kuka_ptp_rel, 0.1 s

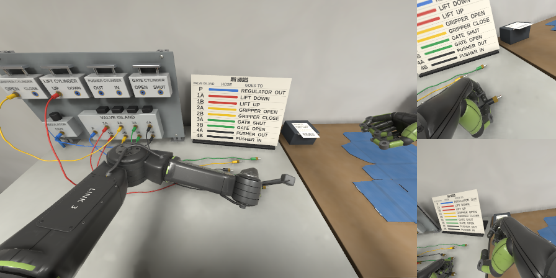R joints 124 102 -103 97 -56 63 -158, 412 -438 1086, 15 77 -62, 98 -18 1, 15, tips 17 25 106, 17 68 107, 6 43 74, -10 40 66, -21 39 59. L joints 79 -2 -99 101 -145 75 -63, 402 -190 846, -1 -37 -93, -100 4 -1, 0, tips 18 -37 105, 19 -58 107, 7 -45 63, -10 -42 56, -22 -41 51. Torso joints 367. Base. Camera 106 -5 1345, 76 -1 -65, -2 -100 0

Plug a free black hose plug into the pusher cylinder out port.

R: GRIP(15.3)
L: PTP_REL {A1 -1.01, A2 0.18, A3 1.73, A4 0.39, A5 -0.42, A6 1.55, A7 -0.90}
